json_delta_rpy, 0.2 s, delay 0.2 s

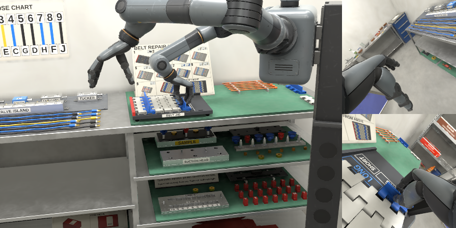R 510 -183 72, -3 -4 -100, -77 -63 5, 1, tips 17 36 123, 24 54 125, 6 51 124, -13 48 121. L 542 403 303, 0 0 -100, -92 -39 0, 96, tips 17 13 122, 29 -106 123, 6 -107 125, -18 -107 121. Base. Camera -87 1515 598, 35 -89 -31, -93 -35 -3

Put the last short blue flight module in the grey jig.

{"right": {"position": {"x": 1.0, "y": 0.6, "z": -0.2}, "grip": 0.00, "thumb": {"thumb_x": -1.4, "thumb_y": -13.6, "thumb_z": 4.6}, "index": {"index_x": 1.0, "index_y": 8.0, "index_z": 3.0}, "middle": {"middle_x": 0.0, "middle_y": 5.6, "middle_z": 2.5}, "ring": {"ring_x": 0.1, "ring_y": 1.9, "ring_z": 1.4}}}
